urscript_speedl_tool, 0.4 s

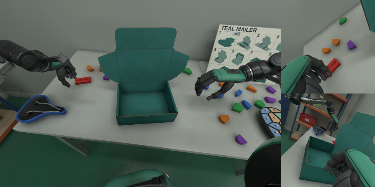R 263 358 289, -39 91 -15, -91 -35 24, 34, tips 15 22 124, 21 72 125, 4 71 125, -13 72 121, -28 73 109. L -302 380 376, 0 100 -1, -1 -1 -100, 39, tips 14 -20 124, 21 -74 126, 4 -74 125, -12 -75 122, -28 -76 109. Base. Head -13 44. Camera 510, 2 78 63, 100 -3 0

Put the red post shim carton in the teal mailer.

speedl(in_tool([0.000, 0.000, 0.000, 0.00, 0.00, 0.00]), a=5) # right
rq_move(164) # right
set_thumb([0.000, 0.000, 0.000]) # right
set_index([0.000, 0.000, 0.000]) # right
set_middle([0.000, 0.000, 0.000]) # right
set_ring([0.000, 0.000, 0.000]) # right
set_little([0.000, 0.000, 0.000]) # right
speedl(in_tool([-0.033, -0.214, 0.036, -0.01, -0.01, -0.41]), a=5) # left
rq_move(119) # left
set_thumb([0.000, 0.012, 0.000]) # left
set_index([0.001, -0.013, 0.000]) # left
set_middle([0.000, -0.014, 0.000]) # left
set_ring([0.000, -0.012, 0.000]) # left
set_little([0.000, -0.014, 0.000]) # left
set_base([0.000, 0.000, 0.000])
set_head([0.00, 0.00])
